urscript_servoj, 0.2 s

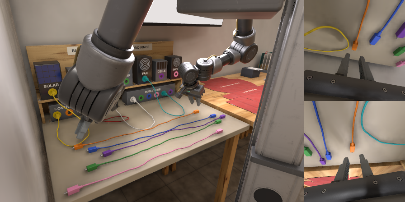R joints -9 38 -50 114 15 -107 141, 209 -353 65, -12 -50 -86, 98 -22 -1, 28. L joints 27 10 -71 75 32 -96 90, 490 159 63, 26 45 -85, -86 51 1, 25. Torso joints 917. Base. Camera -22 549 437, 44 -81 -38, -88 -48 2
servoj([-0.1622, 0.6645, -0.8664, 1.9879, 0.2572, -1.8720, 2.4674]) # right
rq_move(190) # right
servoj([0.4760, 0.1662, -1.2312, 1.3101, 0.5509, -1.6712, 1.5759]) # left
rq_move(198) # left
set_torso([0.917])
set_base([0.000, 0.000, 0.0000])

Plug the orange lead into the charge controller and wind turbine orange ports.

servoj([-0.1711, 0.6706, -0.8643, 1.9720, 0.2666, -1.8708, 2.4832]) # right
servoj([0.4811, 0.1577, -1.2349, 1.2835, 0.5623, -1.6619, 1.5968]) # left
set_base([0.000, 0.000, 0.0001])
